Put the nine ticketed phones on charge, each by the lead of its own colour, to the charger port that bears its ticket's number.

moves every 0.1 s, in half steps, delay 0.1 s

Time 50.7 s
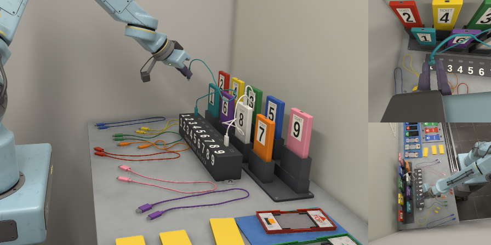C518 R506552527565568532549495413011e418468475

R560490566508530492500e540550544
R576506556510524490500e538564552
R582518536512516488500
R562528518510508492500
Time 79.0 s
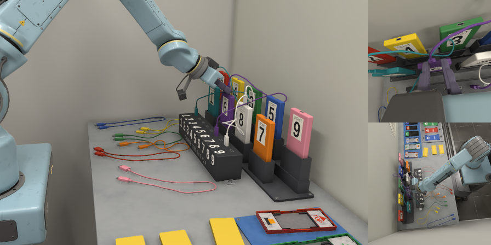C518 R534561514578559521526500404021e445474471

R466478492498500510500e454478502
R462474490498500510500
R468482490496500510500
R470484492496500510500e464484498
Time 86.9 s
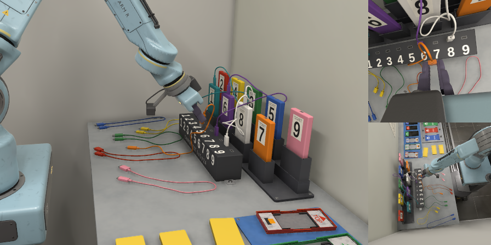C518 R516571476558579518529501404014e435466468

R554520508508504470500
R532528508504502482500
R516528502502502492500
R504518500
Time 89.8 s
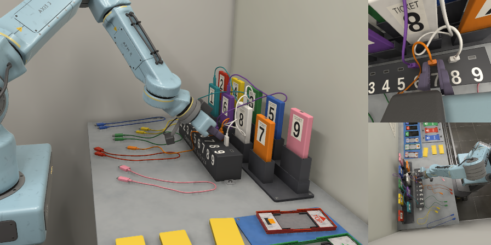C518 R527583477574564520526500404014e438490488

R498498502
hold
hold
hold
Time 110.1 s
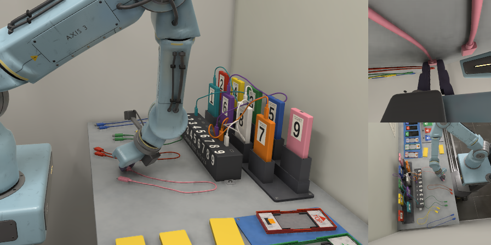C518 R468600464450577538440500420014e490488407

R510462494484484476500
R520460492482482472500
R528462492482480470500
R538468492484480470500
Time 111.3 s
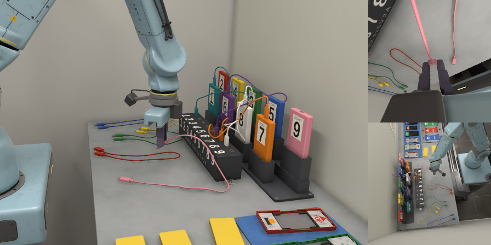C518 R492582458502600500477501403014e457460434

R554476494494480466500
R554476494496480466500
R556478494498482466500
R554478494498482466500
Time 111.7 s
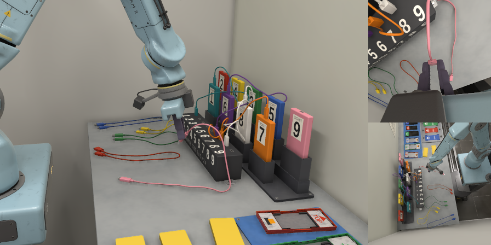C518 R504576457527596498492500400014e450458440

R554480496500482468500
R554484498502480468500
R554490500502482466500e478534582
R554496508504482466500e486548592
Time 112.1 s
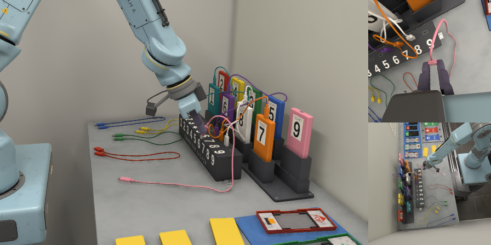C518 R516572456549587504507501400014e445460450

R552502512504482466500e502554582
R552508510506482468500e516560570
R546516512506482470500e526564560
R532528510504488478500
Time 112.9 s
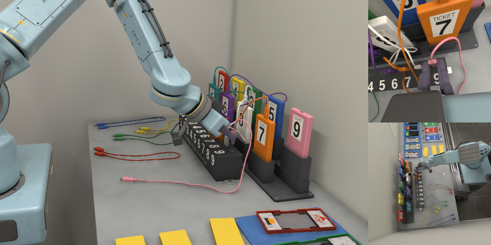C518 R532577460574564521527500404014e450480474

hold
hold
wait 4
R500510500
R500522498
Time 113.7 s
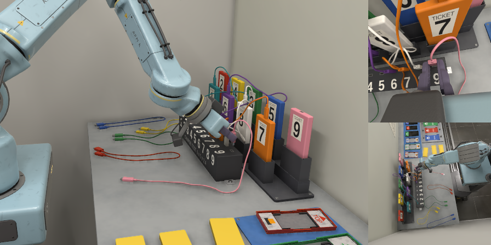C518 R532577459574564521527500404014e450480474

R500524498
R500518500
R500516500
R500520502
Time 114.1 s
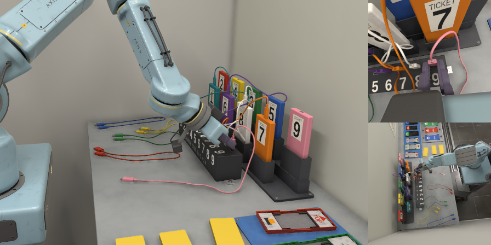C518 R532581459574564521527500404014e453483475

R502532502
R502540500
R502540500
R502530500e508520510
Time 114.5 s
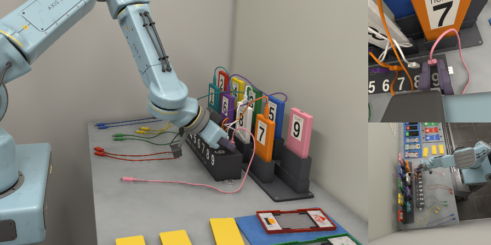C518 R532583459576562521527500404014e454486477

R502518500e504506502
R502506500
R502504500
hold
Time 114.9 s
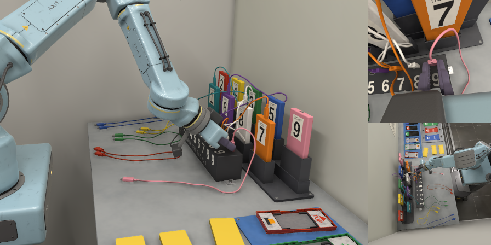C518 R532583459575563520527499404014e453486478

hold
R500502502500500502510
R498500504500500502507
hold
hold
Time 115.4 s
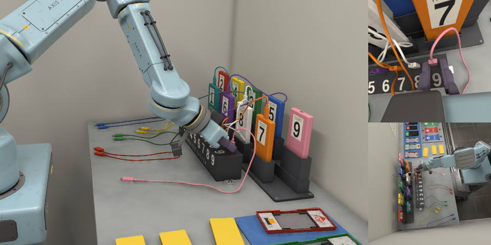C518 R532583460574564520527499404024e453486477

hold
hold
hold
R486488496500500502500
R468474490498500506500
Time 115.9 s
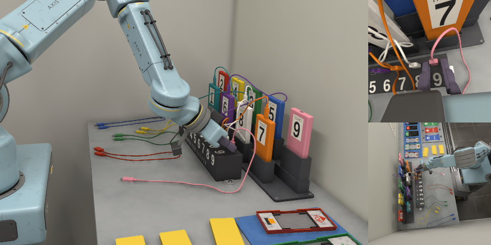C518 R531583460574565520527500404021e453485477

R450458486498500512500
R436452482496502516500
R424452480494502520500e438420444
R420464480494506524500
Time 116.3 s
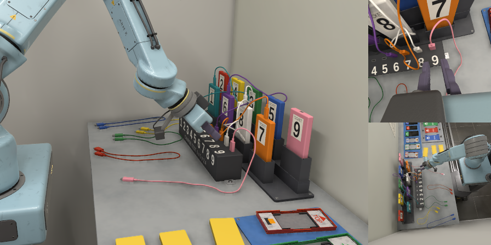C518 R519574456567572518526500403021e445472470

R426488482492510528500
R434514486492514530500
R440528490494516530500
R440532490496518532500
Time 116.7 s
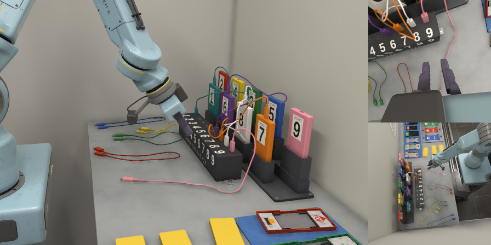C518 R504573453552585509517500402021e435460458

R440532490496518532500
R440532490496518532500
R440532492498516532500
R442530492500516532500
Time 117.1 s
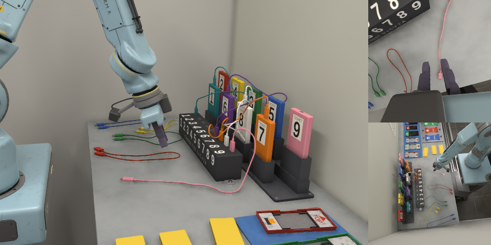C518 R490579451532595501504500400021e440456448

R442532492500518532500
R440532492500518532500
R444532492502516530500
R450530494504514526500
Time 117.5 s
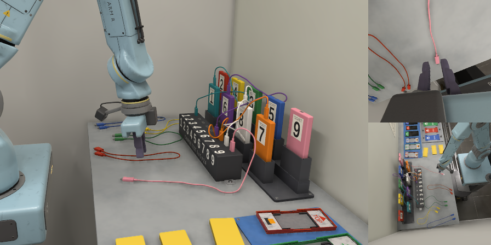C518 R477586449509600499491499400021e451457437

R464524498504510520500
R476516498502508514500
R488508498502504508500
hold
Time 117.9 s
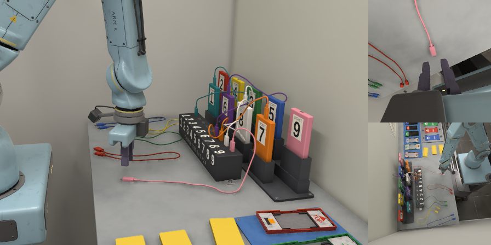C518 R470590449496600501483500401021e459460431

hold
hold
hold
R500504500500500508500
R500508500502500516500
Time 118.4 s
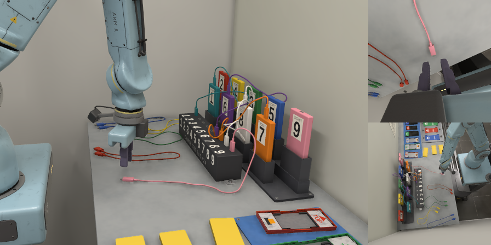C518 R470591449494600501483500401021e460461430

R502512500504498524500
R500514500504496530500
R502516500506496534500
R502516500506496536500
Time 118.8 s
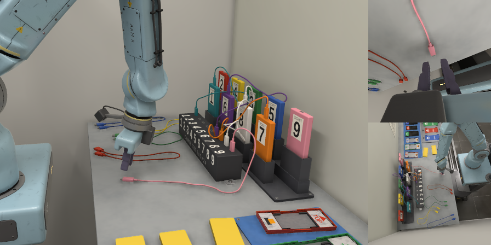C518 R470593449475597503485500401021e471467420

R502516500504494538500e564564442
R500516502504494536500
R502516500504496532500
R500518500504498526500
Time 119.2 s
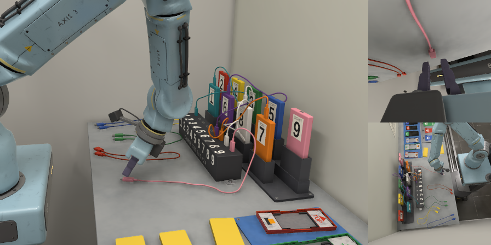C518 R470596449450586506489500401021e484480408

R500522500502498514500
R500524500
R500516500
hold
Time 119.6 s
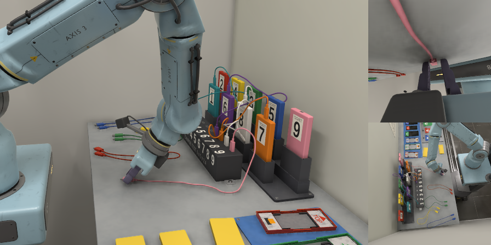C518 R470601449442581506490500400021e490489405

R500504500500500500479
hold
hold
hold
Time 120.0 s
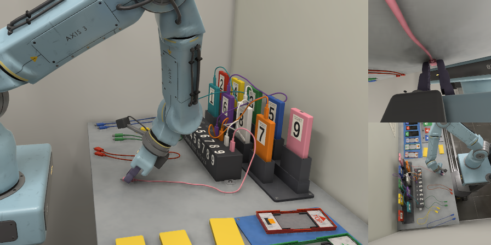C518 R470601449441581506490499401012e491489406

hold
hold
hold
hold
R500486502500500492500
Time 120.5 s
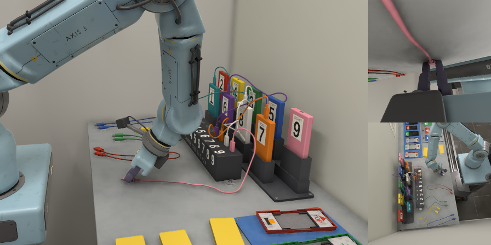C518 R470601449441581505490499401011e491489406

R504466502500498484500
R508442500498494476500
R516428498498492470500
R528424496498492466500
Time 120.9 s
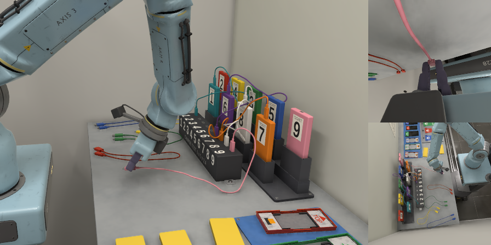C518 R472592449453588503493500400011e483479407

R542428494498492464500e420424500
R560436494500492464500e432442498
R574444492500492464500
R582450492500492464500
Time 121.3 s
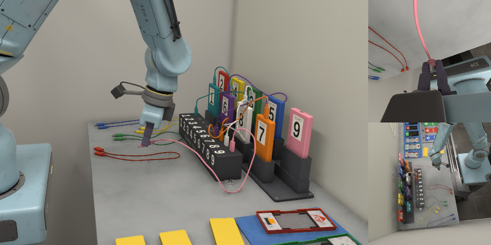C518 R483576447478598501499500400011e466462408

R588454492500490464500
R592454492502492464500
R592454492502492464500
R590452492502492464500
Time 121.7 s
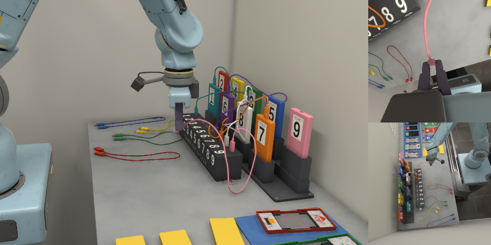C518 R502566445505600501506500400011e457456409

R590452494504492464500
R592452492504492462500
R590454492504492464500
R592450494506492464500e498500494
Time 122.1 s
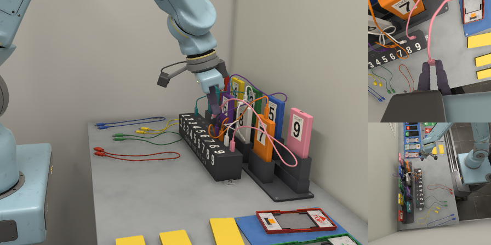C518 R522556443532595504512500401011e453454409

R590450492506492464500e502502494
R590454494506492464500
R588460498508492464500
R572476502506494472500
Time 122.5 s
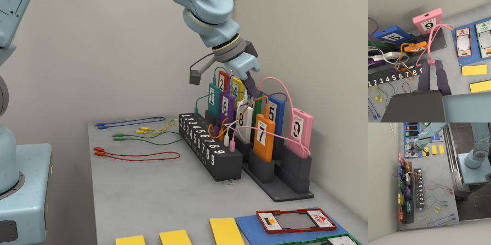C518 R542545442555583510519500402011e454454409

R554490506506496478500
R546498508506496482500
R544498508504496484500
R540502506504496484500
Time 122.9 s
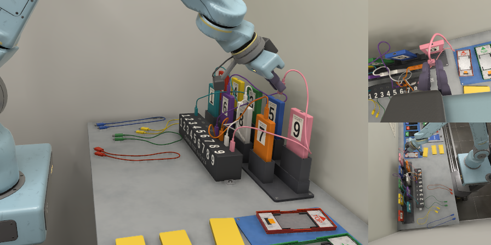C518 R555543443568572516523500403011e457456415

R538506510504496484500
R536506512504498486500
R538508510502498486500
R532514508502498486500
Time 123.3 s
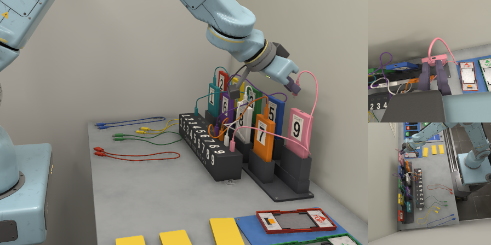C518 R563544445575564520525501403011e460460428

R522524506502498490500
R512524502
R506516500
hold
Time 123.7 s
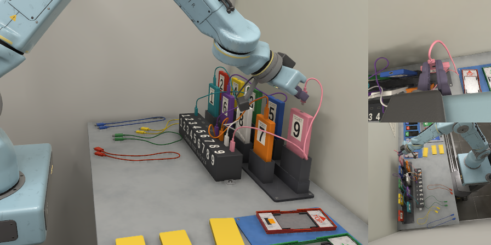C518 R567548446578559521527500404011e464466436

R498500500
hold
hold
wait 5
R500512500
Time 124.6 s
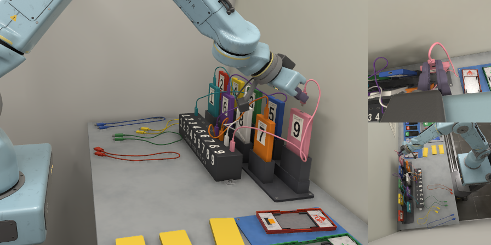C518 R567549446578559521526500404011e464466437

R502522500
R502524500
R500522500
R498528500500500500500
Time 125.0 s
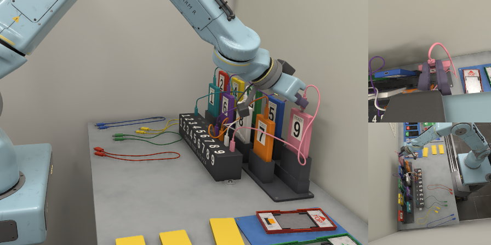C518 R567552446578559521526500404011e466468438

R500538500
R500538500
R500532500
R500518500
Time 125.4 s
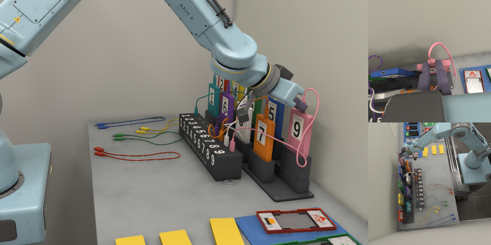C518 R567554446580556522527500404011e467470441

R502506500
R502504500
hold
hold
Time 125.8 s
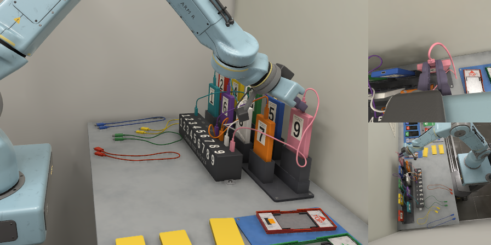C518 R567554446579558521527500404011e467469439

R498502502500500502510
R498500504
hold
hold
hold
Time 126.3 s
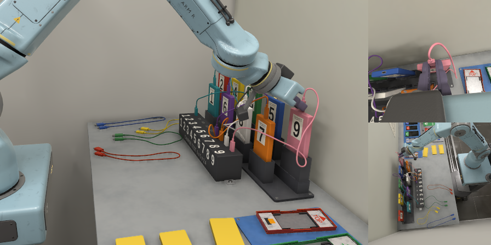C518 R567553446578559521526500404011e467469439

hold
hold
hold
hold
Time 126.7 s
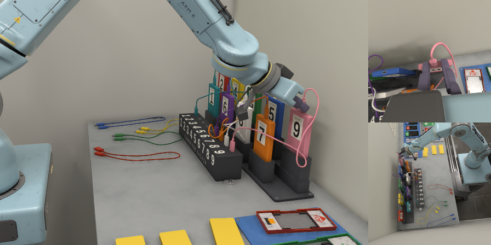C518 R567554447578559521527500404021e467469439

hold
hold
R484488494498500504500
R466478490498500510500
R452470486498500514500
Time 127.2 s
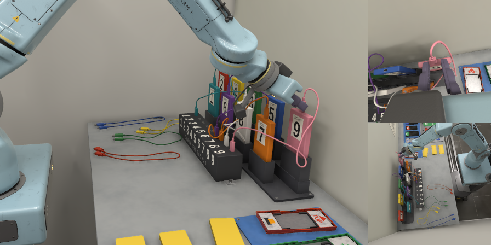C518 R565552446577561521526500404021e465467438

R448470486496500516500
R440468482494502518500
R428476478494508520500
R418486476494514520500
